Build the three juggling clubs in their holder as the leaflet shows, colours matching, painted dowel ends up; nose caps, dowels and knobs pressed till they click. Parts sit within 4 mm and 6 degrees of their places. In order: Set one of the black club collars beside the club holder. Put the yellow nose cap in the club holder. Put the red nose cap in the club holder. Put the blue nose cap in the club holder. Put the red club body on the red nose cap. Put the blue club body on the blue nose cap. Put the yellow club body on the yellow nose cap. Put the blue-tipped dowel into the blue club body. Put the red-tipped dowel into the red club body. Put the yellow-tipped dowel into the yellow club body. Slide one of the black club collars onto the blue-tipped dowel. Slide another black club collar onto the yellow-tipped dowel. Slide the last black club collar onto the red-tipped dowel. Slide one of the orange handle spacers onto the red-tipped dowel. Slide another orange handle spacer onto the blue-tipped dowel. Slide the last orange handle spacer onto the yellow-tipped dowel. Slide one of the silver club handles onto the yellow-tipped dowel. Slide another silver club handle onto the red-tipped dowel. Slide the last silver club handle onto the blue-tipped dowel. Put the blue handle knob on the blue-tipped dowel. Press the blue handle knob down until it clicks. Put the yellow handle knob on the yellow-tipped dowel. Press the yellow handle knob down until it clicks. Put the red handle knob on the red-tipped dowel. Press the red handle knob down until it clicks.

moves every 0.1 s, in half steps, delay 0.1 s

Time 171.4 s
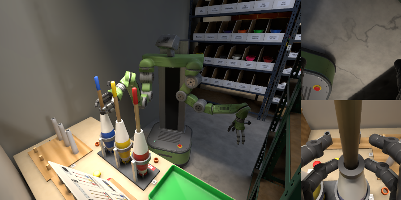C527 R427607430443543430423500563049t519467646i518532647m482525644r482475644e473644515 L658712482500600500500500400126t518574647i518426647m482426647r482574647e597664526

R504498507m500499500r500501500
R520498528m500501500r500499500
R540498550m500502501r500498501
R556504559m500504501r500496501
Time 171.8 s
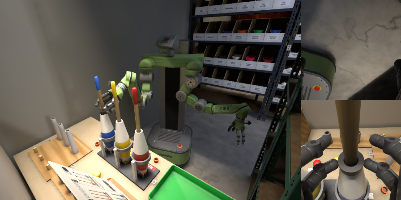C527 R430607434443543430423500563049t519467646i518532647m482526645r482474645e476646517 L658712482500600500500500400126t518574647i518426647m482426647r482574647e597664526

R562518559502500499500t500498500i500502500m500508502r500492502
R560544540505500496500t500497500i500503500m500509501r500491501
R554566518506502495500i500503500
R550582507
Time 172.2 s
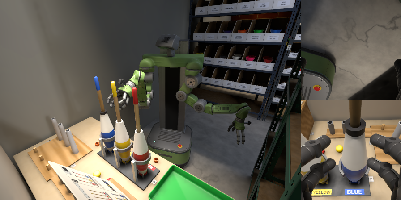C527 R443614444444545431423500563053t519465646i518534647m482534646r482466646e483654525 L658712482500600500500500400126t518574647i518426647m482426647r482574647e597664526

R546588502502504499500
R538588499
R532592498
R524594499500494500500
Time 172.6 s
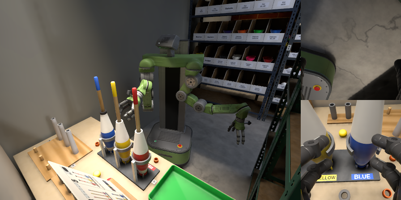C527 R453633444442546432424500565055t519464646i518535647m482536646r482464646e488666535 L658712482500600500500500400126t518574647i518426647m482426647r482574647e597664526

R521594501502486499500
R516594501501482497500
R512594501501480497500
R510592502498482501500
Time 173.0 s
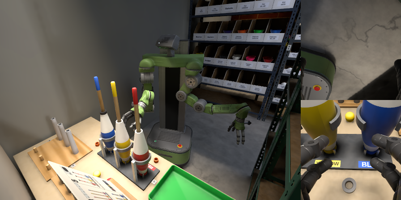C527 R457654444450547427418500557055t519464646i518535647m482536646r482464646e488676549 L658712482500600500500500400126t518574647i518426647m482426647r482574647e597664526

R508586503496486502500
R504572505496492502500
R503556505496496502500
R502532504496498502500
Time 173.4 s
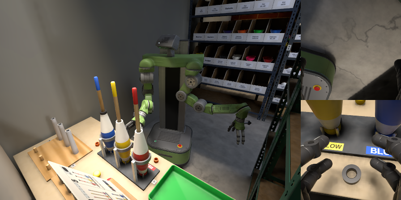C527 R459671444456545422413500549055t519464646i518535647m482536646r482464646e488682560 L658712482500600500500500400126t518574647i518426647m482426647r482574647e597664526

hold
hold
hold
R496524497t500502500i500497500m500497500r500503500
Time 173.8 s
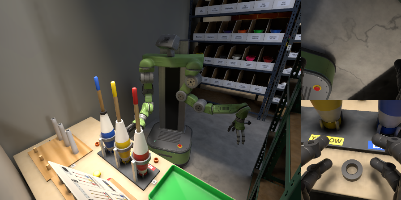C527 R459674444456544422413500549055t519464646i518535647m482536646r482464646e488682561 L658712482500600500500500400126t518574647i518426647m482426647r482574647e597664526

R496546495t500505499i500492498m500492499r500508499
R496544495t500504500i500496500m500496500r500504500
R498530496t500503500i500496500m500496500r500504500
R499516498i500500501m500499501r500501501
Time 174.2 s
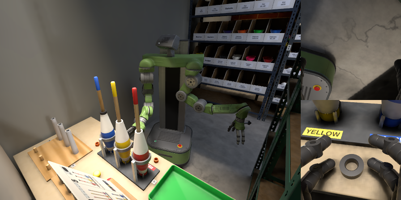C527 R459682443456544422413500549046t519468646i518530646m482531646r482469646e488684563 L658712482500600500500500400126t518574647i518426647m482426647r482574647e597664526

R500506500t500504500i500496500m500496500r500504500
Ri500495500m500496500r500504500
Rt500504500m500495500r500505500
Rt500504500i500495500m500496500r500504500
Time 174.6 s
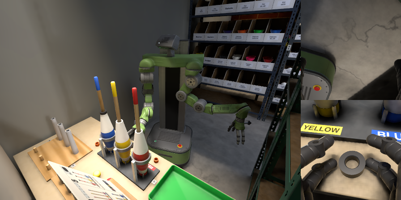C527 R459683442456544422413500549039t519472646i518527646m482527646r482473646e488684563 L658712482500600500500500400126t518574647i518426647m482426647r482574647e597664526

Rt500504500m500496500r500504500
Rt500504500m500501500r500499500
Rt500501500i500496499m500495499r500505499
R499496503t500504499i500491497m500488497r500511497
